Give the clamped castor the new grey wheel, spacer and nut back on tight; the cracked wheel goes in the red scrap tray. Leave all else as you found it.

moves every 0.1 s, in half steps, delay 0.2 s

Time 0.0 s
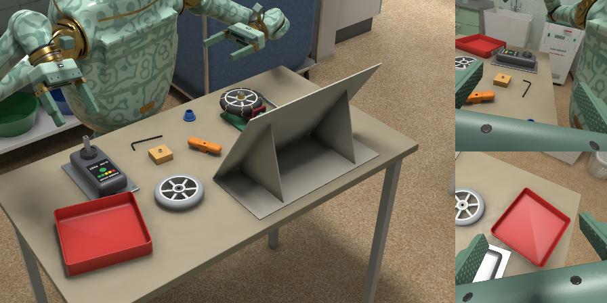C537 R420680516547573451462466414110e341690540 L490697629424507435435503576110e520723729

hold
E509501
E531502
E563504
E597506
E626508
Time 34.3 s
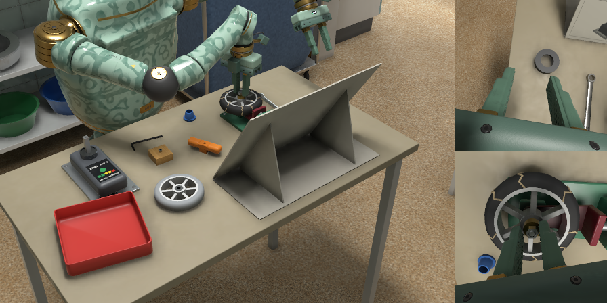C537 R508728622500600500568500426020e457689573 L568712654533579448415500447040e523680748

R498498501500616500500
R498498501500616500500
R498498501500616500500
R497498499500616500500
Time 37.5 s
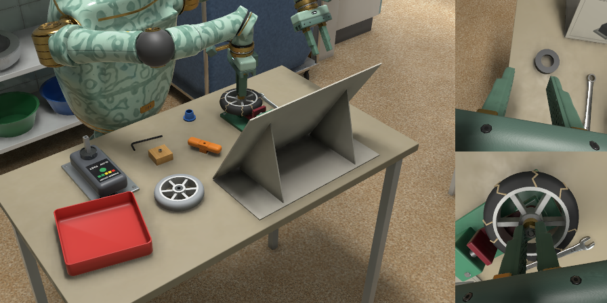C537 R508728622500600500457500590012e456667572 L568712654533579448415500447040e523680748

R498498501502384499500
R498498501502384499500
R498498501500384500500
R498498501500384500500e503546508
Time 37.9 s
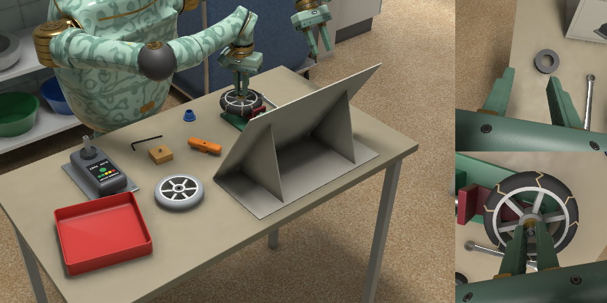C537 R508728622500600500402500518012e456678571 L568712654533579448415500447040e523680748

R499498503502384499500
R499498503502384499500
R499498503502384499500
R499498503502384499500
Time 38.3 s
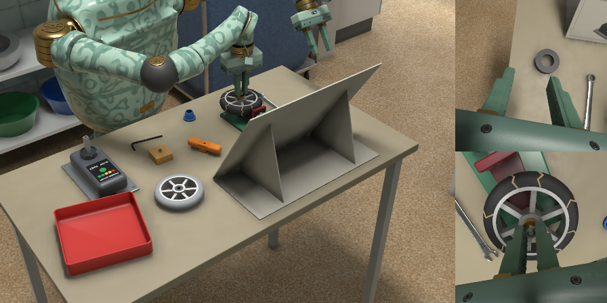C537 R508728622500600500415500448012e457685572 L568712654533579448415500447040e523680748

R499498503502384499500
R499498503502386499500e499514504
R499498503502386499500e500500500
R499498503502384499500e499496498
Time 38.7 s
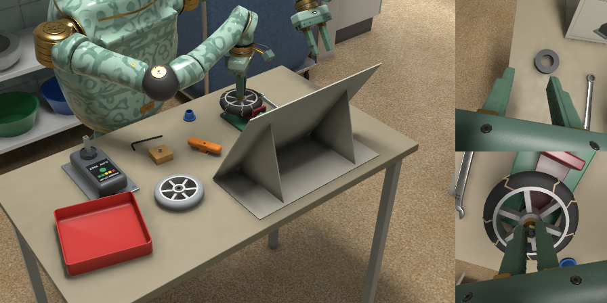C537 R508728622500600500492500400012e457692575 L568712653533579448415500447040e523680748

R499498503502384499500e500500500
R499498503502386499500e500504500
R499498503502396499500
R499498503502412499500
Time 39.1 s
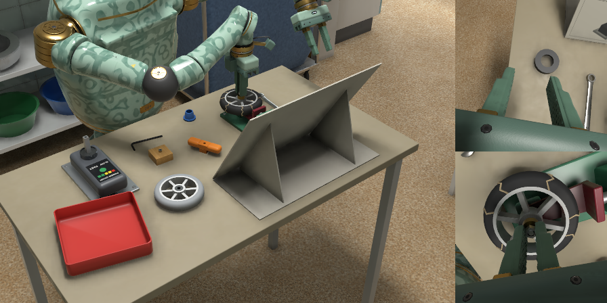C537 R508728622500600500568500427012e457692575 L568712653533579448415501447040e523680748

R499498503502446499500
R499498503500478500500
hold
hold
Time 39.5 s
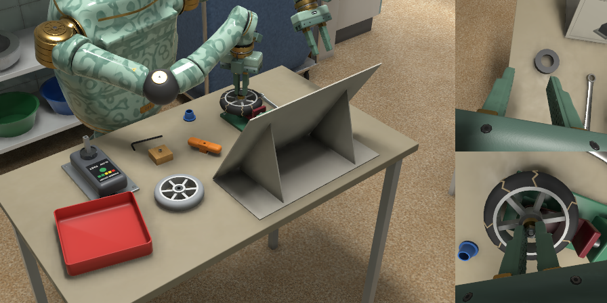C537 R508728622500600500596500471012e457695576 L568712653533579448415501447040e523680748

R499498503500536500510
R499498503500572500508
R500498500500600500500
R499498498500610500500
